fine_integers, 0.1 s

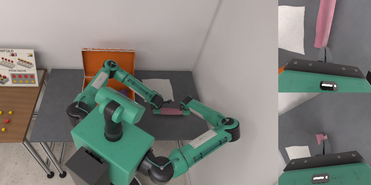R 692 -161 81, 36 2 -93, -78 -55 -31, 2. L 575 8 80, 35 1 -94, -78 -55 -30, 2. Base. Camera -278 -287 1329, 56 31 -77, 56 -83 8
69174,-16089,8131,-25632,13821,-4663,245,57450,774,7960,-25755,13875,-4580,249,0,0,0

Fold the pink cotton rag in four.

67663,-17231,6533,-24851,13549,-5057,0,55893,-370,6374,-25016,13610,-4958,0,-6,-4,-6
